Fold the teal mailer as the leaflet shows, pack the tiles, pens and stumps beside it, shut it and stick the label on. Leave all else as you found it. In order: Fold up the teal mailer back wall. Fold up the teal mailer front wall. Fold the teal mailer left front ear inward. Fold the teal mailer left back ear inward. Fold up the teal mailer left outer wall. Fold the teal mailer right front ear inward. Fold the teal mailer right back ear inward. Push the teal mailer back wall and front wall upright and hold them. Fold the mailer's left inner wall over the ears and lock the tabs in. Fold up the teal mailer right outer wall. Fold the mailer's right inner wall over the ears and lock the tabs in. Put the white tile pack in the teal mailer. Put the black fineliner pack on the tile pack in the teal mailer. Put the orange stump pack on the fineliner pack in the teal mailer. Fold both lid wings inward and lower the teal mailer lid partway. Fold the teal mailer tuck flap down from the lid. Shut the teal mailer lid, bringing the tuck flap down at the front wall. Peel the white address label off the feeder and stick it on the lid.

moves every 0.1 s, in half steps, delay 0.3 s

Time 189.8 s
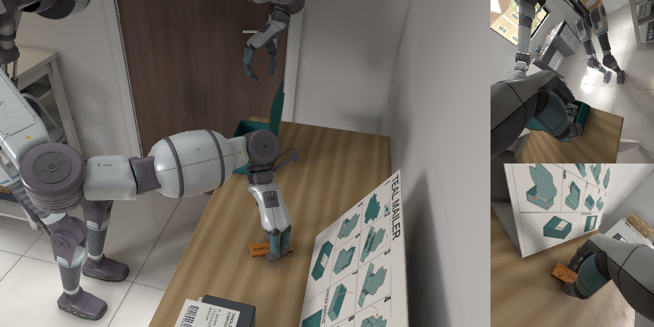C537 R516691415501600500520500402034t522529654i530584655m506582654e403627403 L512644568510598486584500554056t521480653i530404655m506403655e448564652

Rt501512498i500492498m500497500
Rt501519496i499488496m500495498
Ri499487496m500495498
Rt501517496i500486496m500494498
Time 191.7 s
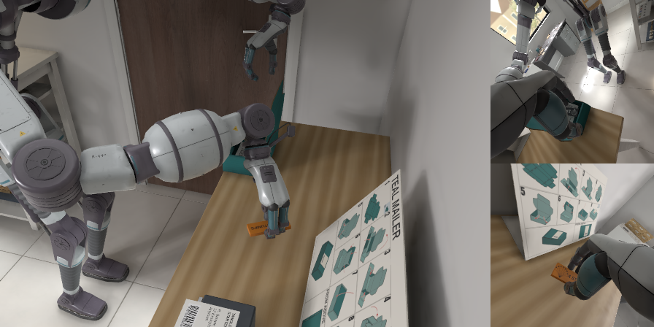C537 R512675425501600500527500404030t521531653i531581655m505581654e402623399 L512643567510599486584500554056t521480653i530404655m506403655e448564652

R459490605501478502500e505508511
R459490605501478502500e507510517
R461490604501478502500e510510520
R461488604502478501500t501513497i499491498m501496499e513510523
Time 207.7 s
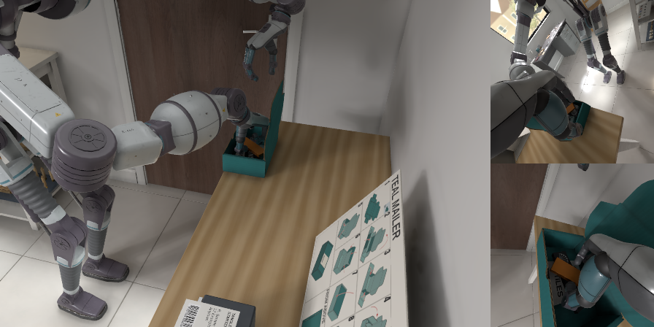C537 R506688518502600502578497562029t524524633i525592635m509554590e415619412 L512644567510599486584500554056t521480653i530404655m506403655e448564652

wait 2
R500490500
R500476500500498500500
R497460497500496500500
R494448494500490500500e505464484
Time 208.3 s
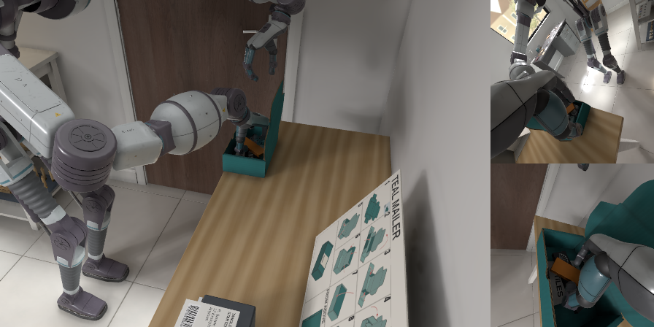C537 R506688518502600502578497562028t524525633i525591636m509554593e415619412 L512644567510599486584500554056t521480653i530404655m506403655e448564652

R489444491500482500500e504456478
R485446486500474500500
R482454483501468502500
R482458483501468502500
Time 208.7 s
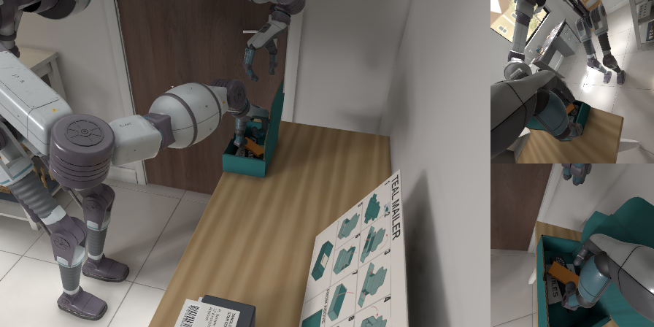C537 R505678517503600502574497568028t524525633i525591636m509554593e416612408 L512643567510598486584500554056t521480653i530404655m506403655e448564652

R487468485501474502500
R491480490501482502500
R496490495
hold
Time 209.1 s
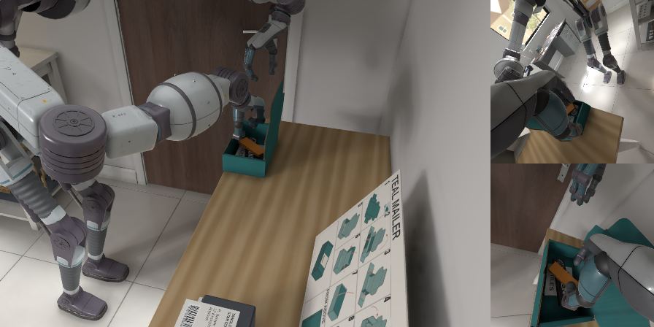C537 R501670514502600502560497580028t524525633i525591636m509554593e416607405 L512644567510599486584500554056t521480653i530404655m506403655e448564652

hold
Ri500501500
Rt500498504i500505506m500500505
Rt500488515i500516516m499504525
Rt502474519i502529518m497529550
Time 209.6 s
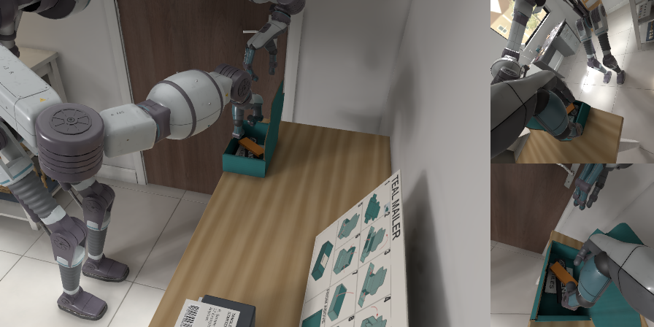C537 R501668513501600502555497583028t524525633i525591636m509554593e415606403 L512644567510599486584500554056t521480653i530404655m506403655e448564652

Rt499469514i504527511m497566553
Rt499474504i506520502m499562534
Rt496487499m500541510
Rt498495498m500520500
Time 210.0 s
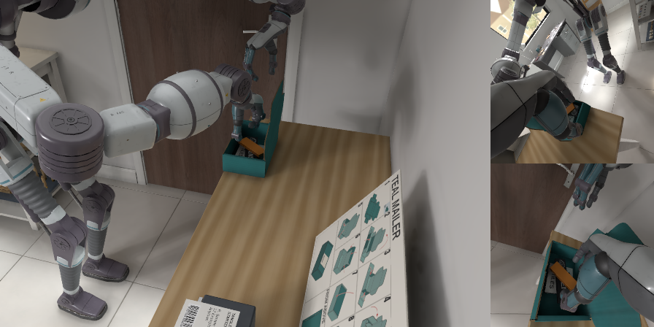C537 R501668513501600502555497583082t525500653i526622655m505582645e415606403 L512644567510599486584500554056t521480653i530404655m506403655e448564652

Rt498498499
R498498499t499501501i500498501m500497500
R492492494500498500500t499505501i500494501m500489500
R485484486t500508502i500491501m500488500
